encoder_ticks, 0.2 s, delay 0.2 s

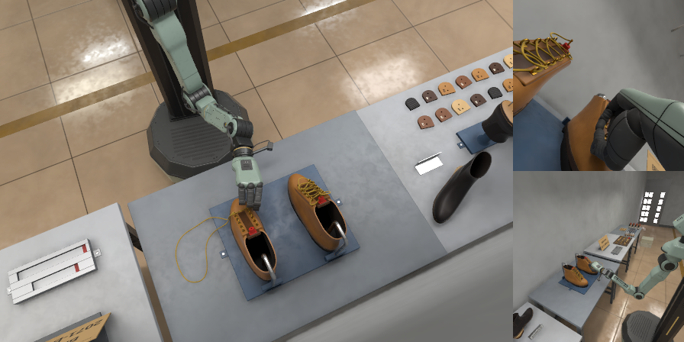R joints -23 14 112 -43 -48 26, 734 155 100, 75 -17 -64, 65 3 76, 0, tips 22 48 128, 25 63 131, 8 52 86, -13 48 76. Torso joints 460. Camera 1082 100 1236, -38 8 -92, 23 97 -2
1782,2208,3318,1561,1500,2343,0,22,48,128,25,63,131,8,52,86,-13,48,76,460

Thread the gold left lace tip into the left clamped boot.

1745,2210,3346,1539,1457,2342,1,23,54,126,26,58,128,8,52,79,-13,49,71,460
